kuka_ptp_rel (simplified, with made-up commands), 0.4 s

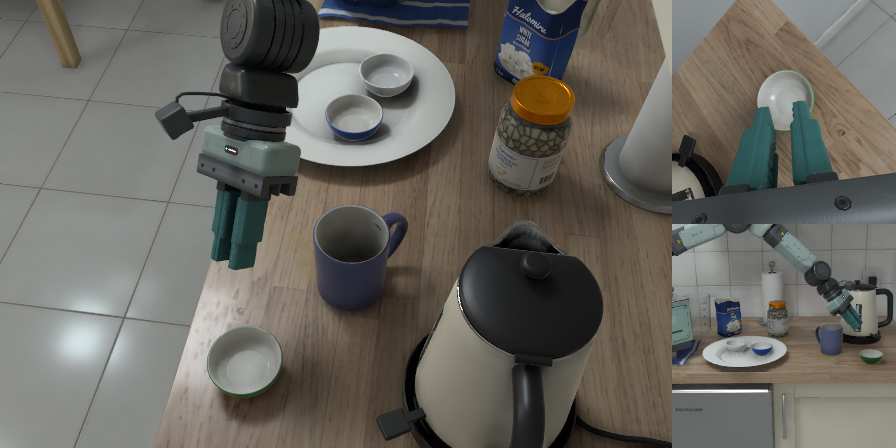R joints 52 62 7 72 -49 11 -105, 477 -594 151, 36 -51 -78, -93 -23 -27, 16. Camera 864 -761 717, -49 38 -79, 61 79 0

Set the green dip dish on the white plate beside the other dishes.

PTP_REL {A1 1.91, A2 5.29, A3 4.77, A4 -7.19, A5 7.14, A6 7.56, A7 4.55}
GRIP(35.0)
